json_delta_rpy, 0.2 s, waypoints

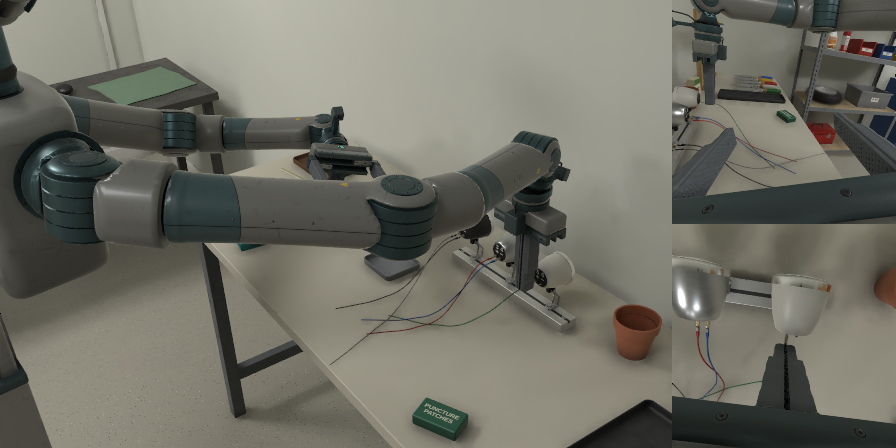R 745 -464 106, 0 0 -100, -10 -99 0, 2. L 638 -127 200, -34 -93 -15, -91 29 30, 128. Camera -169 -1181 912, 50 71 -50, 79 -61 -7

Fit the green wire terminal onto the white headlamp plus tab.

{"right": {"position": {"x": 6.2, "y": -0.5, "z": 0.5}, "rotation": {"roll": -0.4, "pitch": -0.1, "yaw": 0.0}, "grip": 0.00}, "left": {"position": {"x": -0.2, "y": 0.0, "z": 0.0}}}
